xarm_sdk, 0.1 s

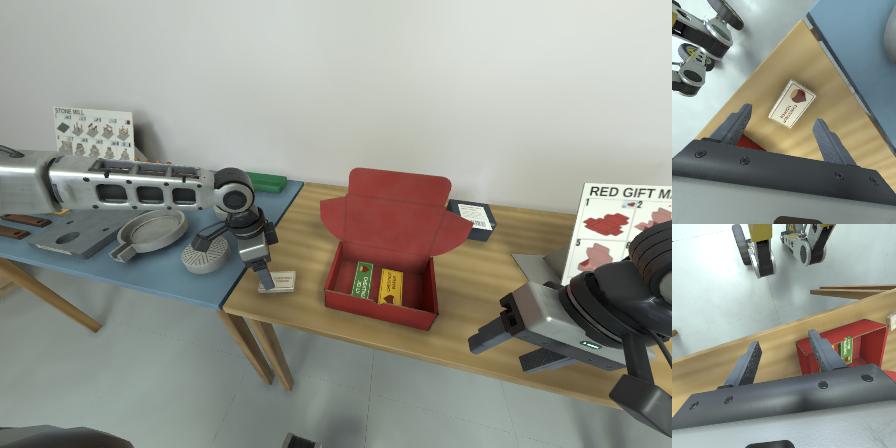R 296 -178 922, 0 24 -97, 1 97 24, 66. L 404 253 853, 3 -5 -100, 83 56 0, 86. Base. Camera 123 20 1260, 74 18 -64, 24 -97 0
right.set_servo_cartesian([296.2, -177.8, 922.2, 166.1, 0.1, 179.6])
right.set_gripper_position(512)
left.set_servo_cartesian([404.0, 253.4, 852.6, 180.0, 3.4, 124.0])
left.set_gripper_position(664)
base.move(0.0, 0.0, 0.0)

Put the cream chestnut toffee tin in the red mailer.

right.set_servo_cartesian([296.2, -177.9, 922.0, 166.1, 0.1, 179.6])
left.set_servo_cartesian([422.3, 249.3, 846.3, 180.1, 3.8, 109.4])
